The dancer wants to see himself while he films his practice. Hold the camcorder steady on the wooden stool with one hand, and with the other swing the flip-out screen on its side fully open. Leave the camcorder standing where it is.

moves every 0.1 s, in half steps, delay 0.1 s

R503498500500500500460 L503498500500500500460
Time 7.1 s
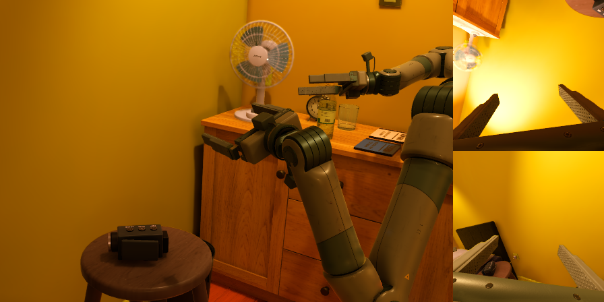C518 R563571636401507491495544590128e695554695 L505574524451507587422542453128e577643454

R498498493500498500460 L500500500499502501460
R492500485503498500460 L494502500496506504460
R480504468504494501460 L483508501489514509486
R467510451507492501460 L472516501484522512500
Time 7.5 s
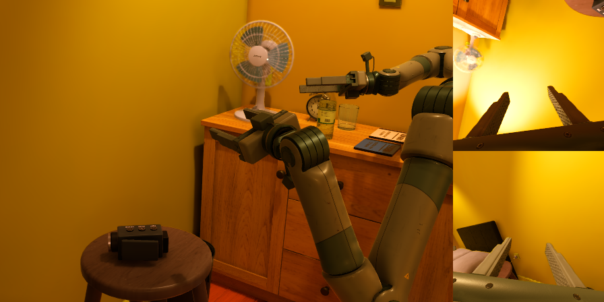C518 R562571634401507490494543590058e694554695 L505574524453508588421540454078e576643454

R456516435508488500460 L463520502480528516500
R450522427511488499467 L459524503475530518500
R451526426511488499500 L458524502474532520500
R454530426511486499500 L459526500474532520500
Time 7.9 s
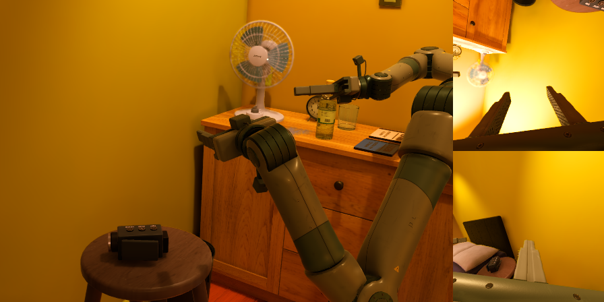C518 R554574623402508484488538592000e682555694 L498578525468516593410526464078e569637451

R456534427511486499500 L459526500474532520500
R456538427511486499500 L459528500474532520500
R457540428510486501500e421516471 L459528500474532520500e460458488
R456542430510486501500e425518469 L457528499474532520500e437434492
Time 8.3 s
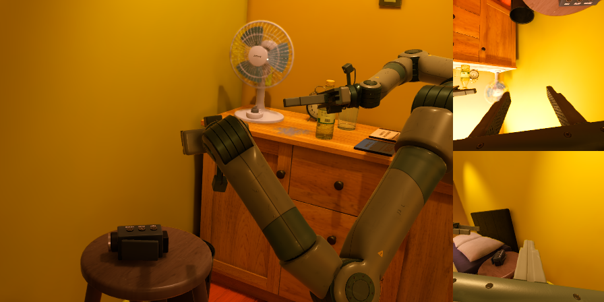C518 R545581610403510476480532593000e667558689 L490584525484528595402511481078e559627448

R457546431511486499500e429522468 L457528499473532521500
R459548432511486499500e430528464 L456528498473532521500
R460548434511486499500 L457528496474532520500
R460548434511488499500 L457528496474532520500
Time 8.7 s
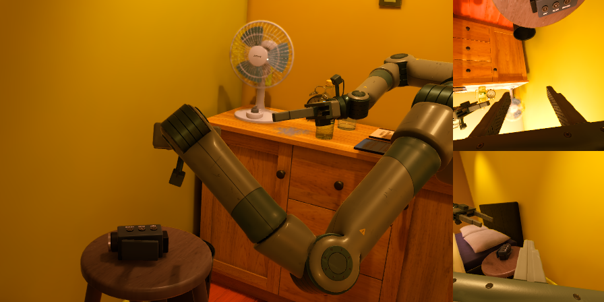C518 R537589598406511469472525593000e654562684 L481589525499541591400497501078e548615446

R463552434511488499500 L457530496474532520500
R462554435511486499500 L456530495473532521500
R463556437511486499500 L456530495473532521500
R463558437511486499500 L456530495474532522500
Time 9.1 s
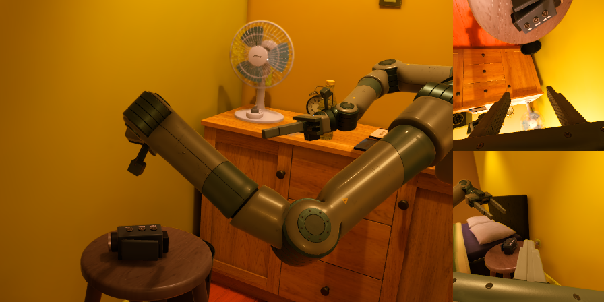C518 R529599586409514462465519592000e643566677 L473595524512556582404487523078e538600446

R465554441510488501500 L457530493475530521500
R466552445508488500500 L459528492477528519500
R469550448508488500500 L461526492478526518500e456444539
R469552450510488498500 L461528492478526518500e456458552
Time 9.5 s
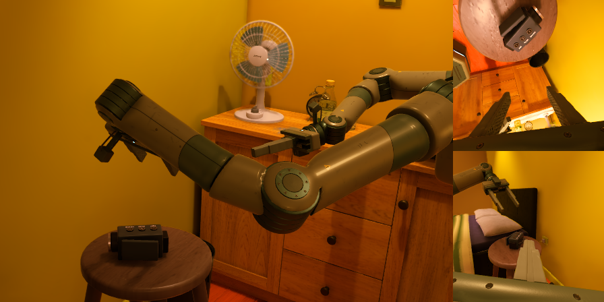C518 R522609576412517456458514590000e634573669 L465601523519569570412481543078e529586450

R471554452511488499500 L461528492478526518500
R468556449511488499500 L460530493475528518500e457472571
R468562446510488501500 L459532495474530520500e459468571
R465564446510488501500 L457534493473532521500e462460568
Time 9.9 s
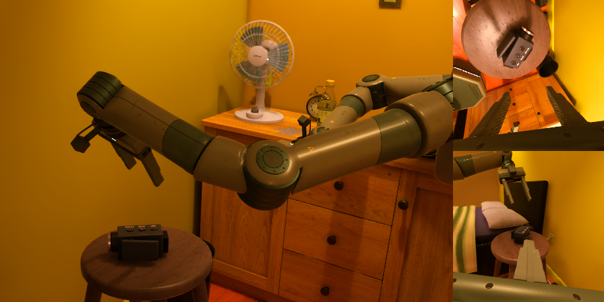C518 R516619566416520450451508587000e627578662 L458607522523580556423479561078e522580460

R465566449511488499500 L456534492474532522500e465460565
R465564452511488499500 L456534492474532522500e470460562
R468562455510488498500 L456534489473532521500e475466566
R474550466508490500500 L457536491473532521500
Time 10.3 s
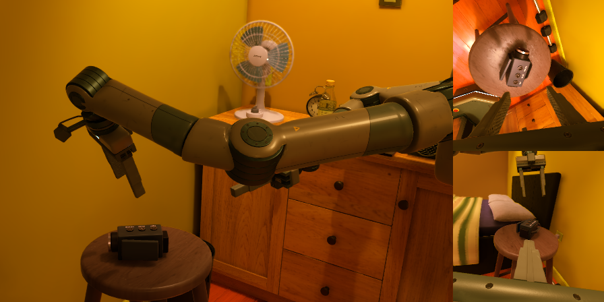C518 R510631557420523445444502583000e621586652 L449614521521590538440481578078e516572471

R483536477506492500500 L459538492473534521500
R491520489 L460542493473534521500
L461544492474532522500
L467546492475532521500
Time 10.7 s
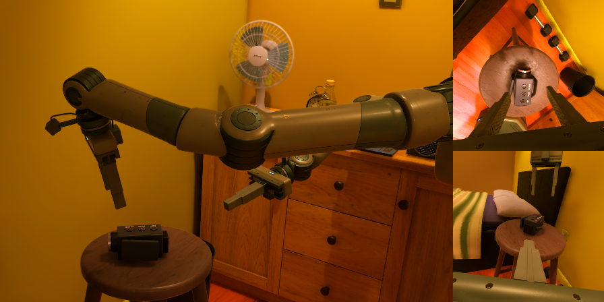C518 R506638553422525442441500580000e619592646 L441621519516597519460489591078e512569482

L476546491477530519500
L484538494481524515500
L493526496486518512500
L500512497492510506500
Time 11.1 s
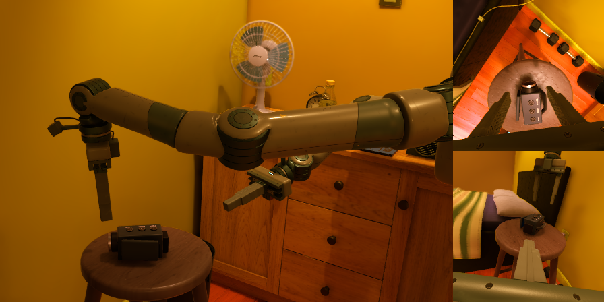C518 R506638553422526443441500580000e619592645 L436629518508600504476498597078e511571486

L503504500496504504500
L503498500
hold
hold
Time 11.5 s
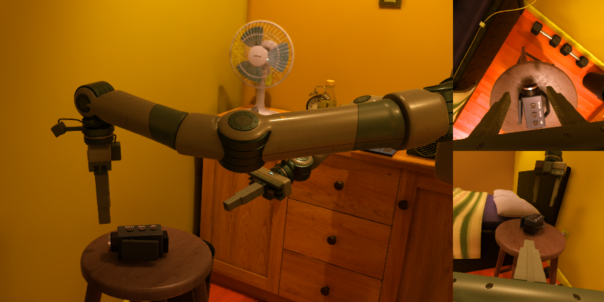C518 R506638553422526443441500580000e619592645 L436630518505600501480500598078e512572485

hold
hold
R504494498 L507494498
hold
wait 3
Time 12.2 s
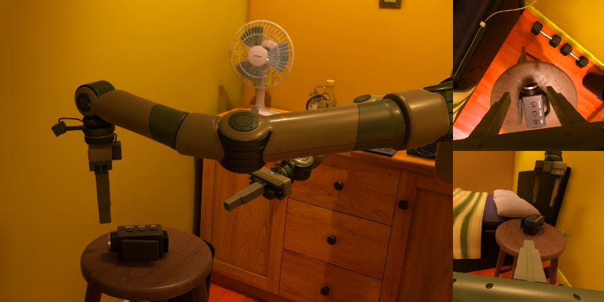C518 R506638553422526443441500580000e619591646 L437630518505600501479500598078e512572485

L504506501
L506520503
L509544505
L510564509
L510574509
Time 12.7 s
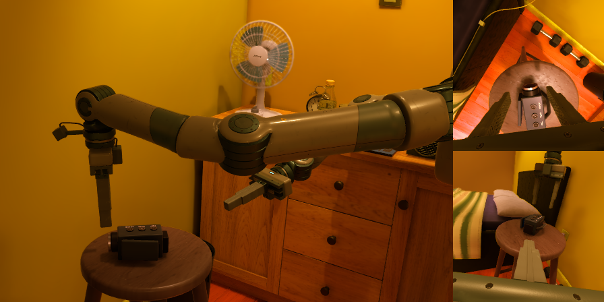C518 R506638553422526443441500580000e619591645 L437634518505600501479500598078e512574484

L510574507
L509562502
R503496500 L507548501
L506530503
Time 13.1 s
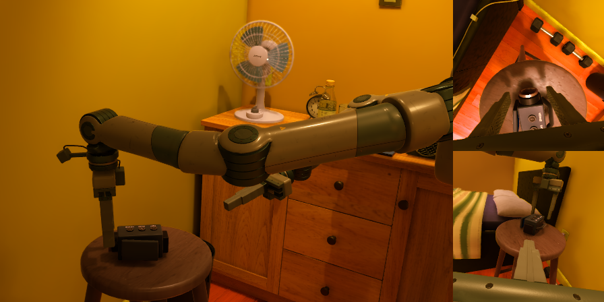C518 R506638553422526443441500580000e619591645 L438647519505600501479500598078e513579484

L506518503
L504508501
hold
hold
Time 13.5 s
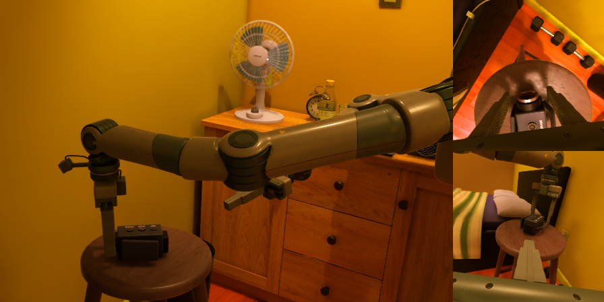C518 R506637553422526443441500580000e619591646 L439652519505600501479500598078e514581485

L503496500500500500464
hold
hold
hold
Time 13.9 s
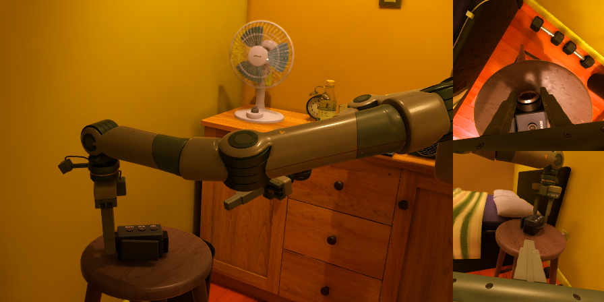C518 R506637553422526443441500580000e619591646 L439652519505600501479500598045e514581485

hold
L503496500500500500495
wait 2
R501498499 L507496498500494500504
R499500499 L513496495500488500500
R496502496 L522496491500478500500
R493506493 L530496484500468500500
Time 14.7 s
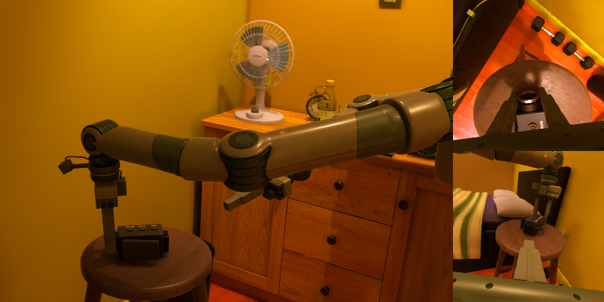C518 R506638553422526443441500580000e618591645 L439652519505600501476500597045e514581484

R490508491 L536496481500462500500
R487508491 L540496483500458500500
R487508491 L543496485500456500500
R485508492 L545496484500456500500
